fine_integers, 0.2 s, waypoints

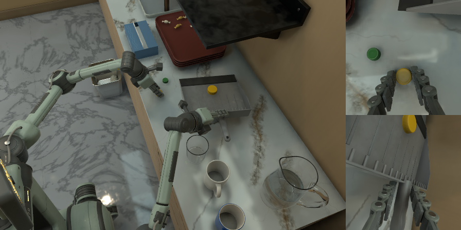R 798 122 968, 79 24 -56, 60 -8 80, 29. L 637 380 883, 43 5 -90, 11 -99 0, 30. Camera 454 -320 1782, 19 52 -83, 94 -33 0
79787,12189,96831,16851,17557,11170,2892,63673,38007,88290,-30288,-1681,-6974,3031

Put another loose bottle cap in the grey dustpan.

79759,12191,96920,16870,17521,11271,0,63722,37987,88890,-30304,-1611,-6976,0
